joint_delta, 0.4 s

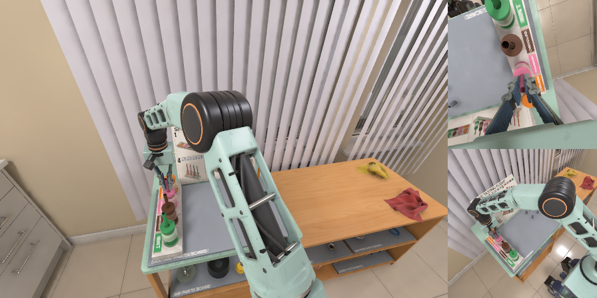R joints -18 41 12 75 -8 64 31, 564 254 165, 0 1 -100, 1 100 1, 10. Torso joints 385. Base. Camera 7 120 699, 81 -14 -57, -17 -99 0

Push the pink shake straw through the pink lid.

R500500500502500498500518 B500500500
